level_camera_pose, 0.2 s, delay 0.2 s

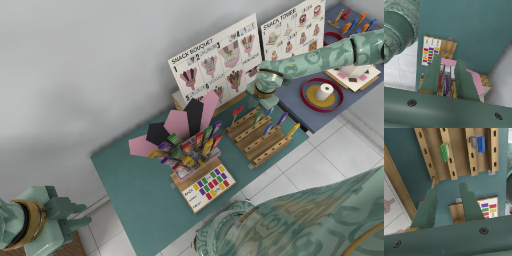R 211 700 407, 1 100 0, 57 0 -82, 34. L -266 468 18, 14 98 12, -57 -1 82, 22. Base. Camera 905, -5 90 43, 100 5 0
R553675352501600500557500418034 L433617255514598512443499582022 B500500500

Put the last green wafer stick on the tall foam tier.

R561684357500600500556500417034
